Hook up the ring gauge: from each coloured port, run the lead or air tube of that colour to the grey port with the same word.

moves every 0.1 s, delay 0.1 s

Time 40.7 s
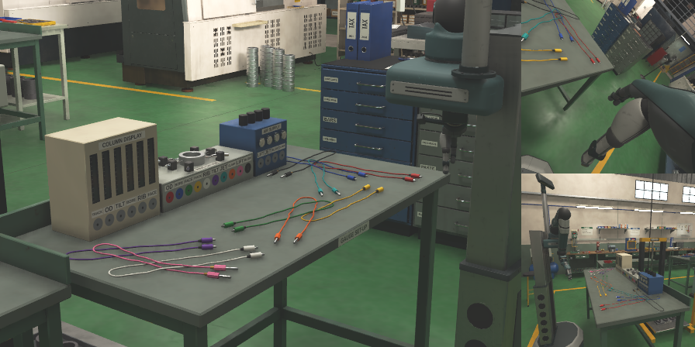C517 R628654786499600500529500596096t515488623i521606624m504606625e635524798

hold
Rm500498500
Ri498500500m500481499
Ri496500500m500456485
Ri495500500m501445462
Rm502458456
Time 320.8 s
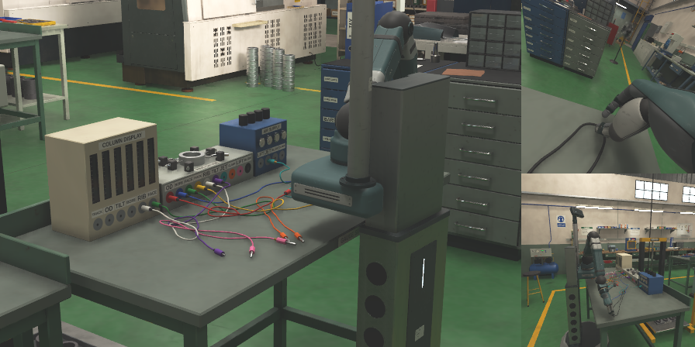C517 R630688912486594532577490563008t515531624i516563626m507544573e596566835

R500479499
R500489500
hold
hold
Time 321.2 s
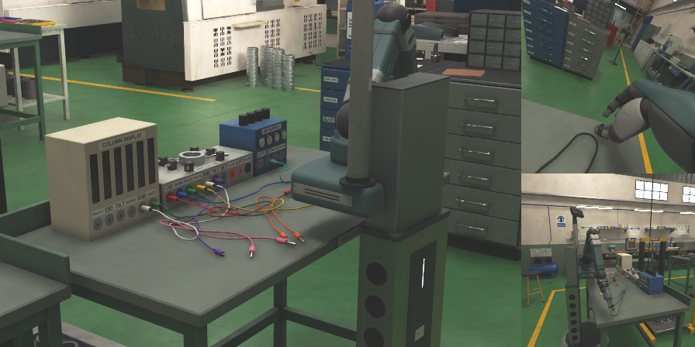C517 R630679912486594532577489563009t515530624i515563625m507544574e593561831

hold
hold
hold
hold
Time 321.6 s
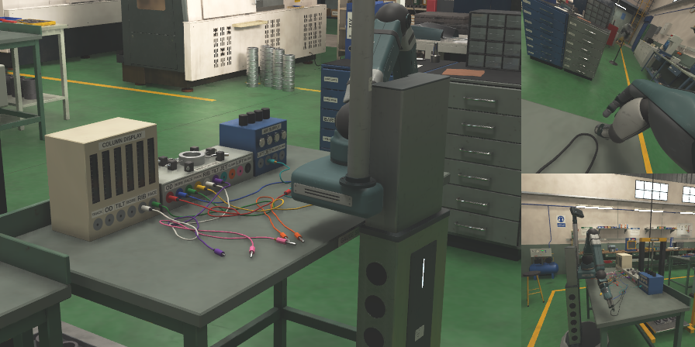C517 R630679912486594532577489563009t515530624i515563625m507544574e593561831

hold
hold
hold
hold
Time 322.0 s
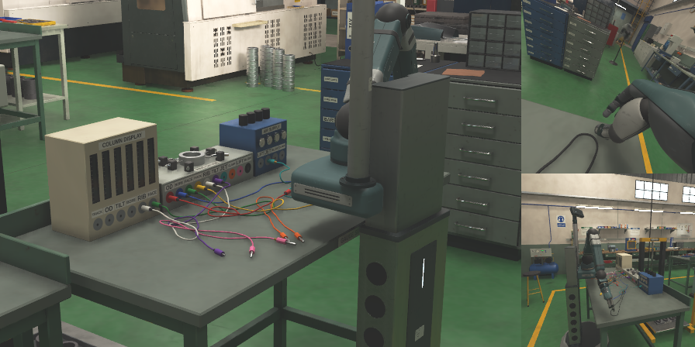C517 R630679912486594532577489563009t515530624i515563625m507544574e593561831

R499501500
R496509501500499500500
R493518503
R493522504499498500500
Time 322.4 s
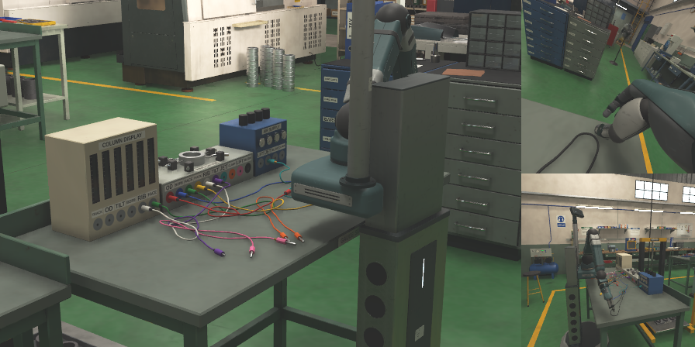C517 R629681912486594532576489564009t515530624i515563625m507544574e593562832

R494521504
R496518502500499500500
R499514502
R505508507
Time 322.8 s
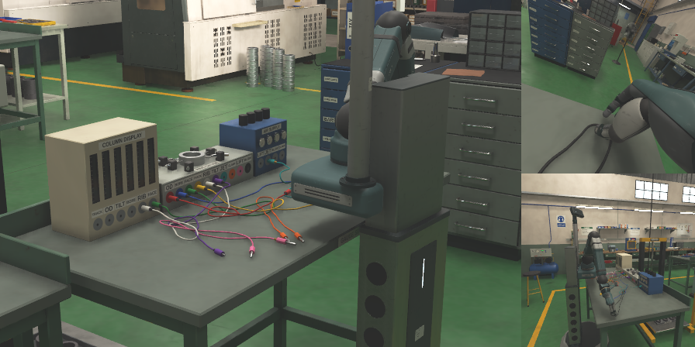C517 R627690913486594531575490565009t515530624i515563625m507544574e595568837

R509505513
R513505517500501500500
R514505517
R514505517500501500500t498502500
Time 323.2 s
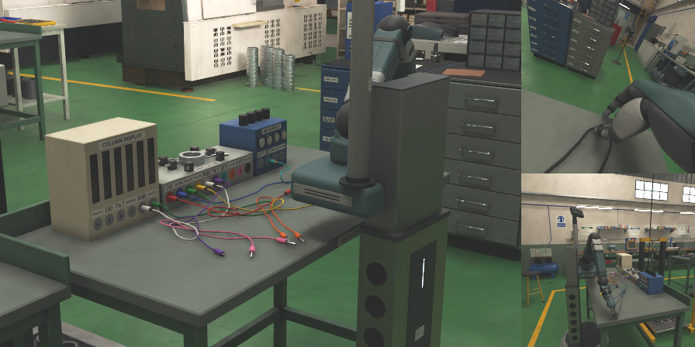C517 R630690918486594531575490565010t517529624i515563625m507544574e596571839

R515505518t497502500
R516505516
R514506514t496503500
R507508506
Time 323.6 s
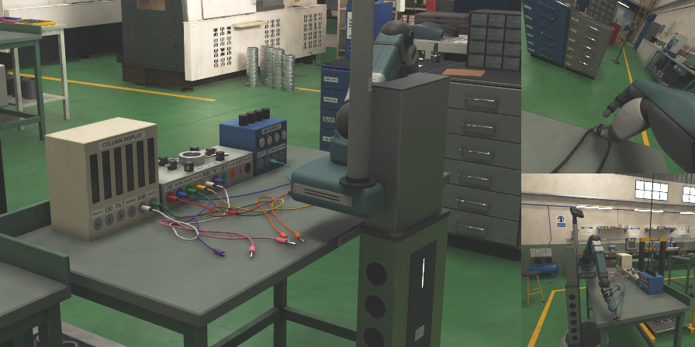C517 R635690925486594531576491564011t517528625i515563625m507544574e598575841

R501505498t497503499
hold
R499500498
Rt500499500
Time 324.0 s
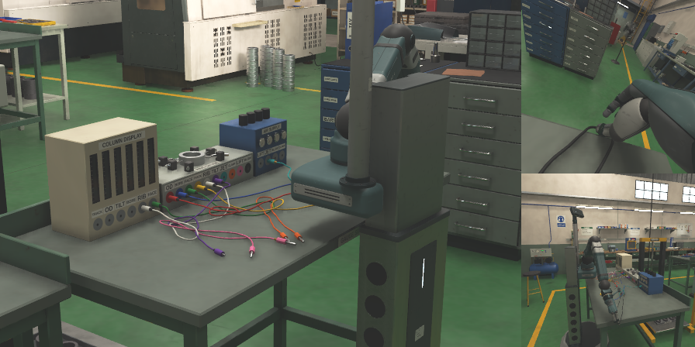C517 R637692926486594531576490564006t514533624i515563625m507544574e599577842

hold
Rt501498501
Rt501497501
hold
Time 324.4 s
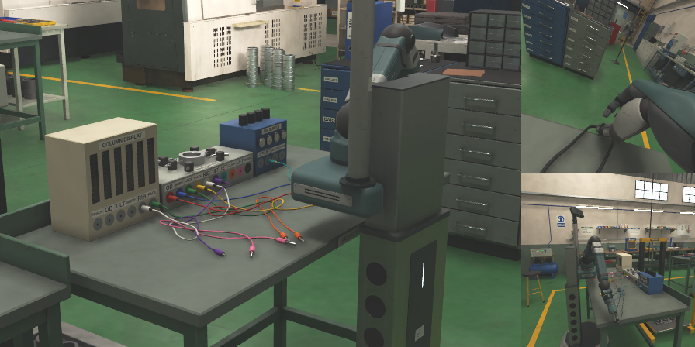C517 R637693926486594531576490564006t514533624i515563625m507544574e599577842

Rt501497501
Rt500496501
hold
Rt500496501
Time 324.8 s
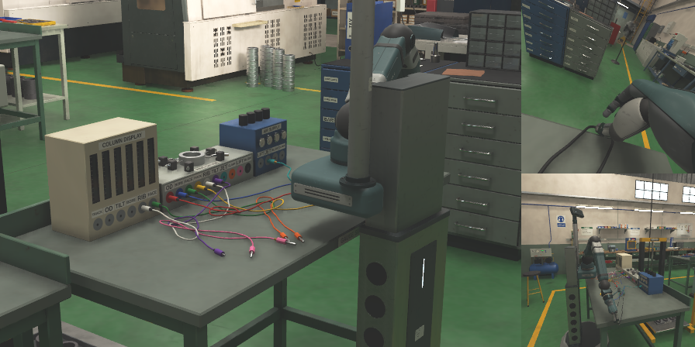C517 R637692926486594531576490564006t515532624i515563625m507544574e599577842

Rt500495500
hold
hold
Rt500495501
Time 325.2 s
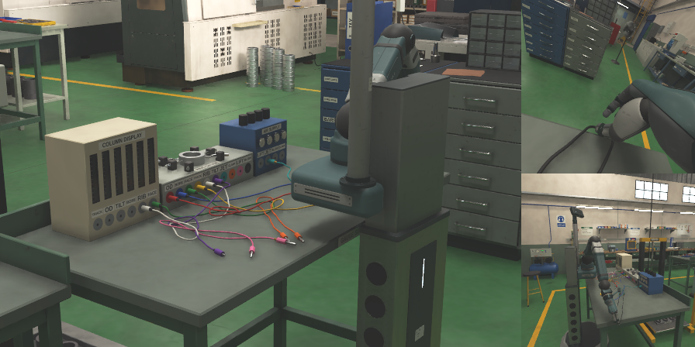C517 R637692926486594531576490564007t515532624i515563625m507544574e599577842

hold
Rt500494501
hold
Rt500494502
